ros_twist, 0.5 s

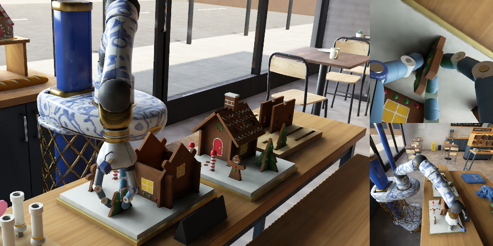R 503 -395 50, 10 -4 -99, -100 -2 -9, 23, tips 0 -20 147, 17 10 146, -17 10 146. Base. Camera 1173 -1031 573, -58 75 -33, 78 62 6

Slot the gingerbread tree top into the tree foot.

twist: {linear: {x: 0.004, y: 0.039, z: 0.172}, angular: {x: 0.00, y: 0.00, z: 0.09}}
gripper: {position: 0.030}
thumb: {thumb_x: 0.000, thumb_y: -0.003, thumb_z: 0.000}
index: {index_x: 0.003, index_y: 0.002, index_z: 0.000}
middle: {middle_x: -0.003, middle_y: 0.002, middle_z: 0.000}
cmd_vel: {linear: {x: 0.000, y: 0.000}, angular: {z: 0.000}}
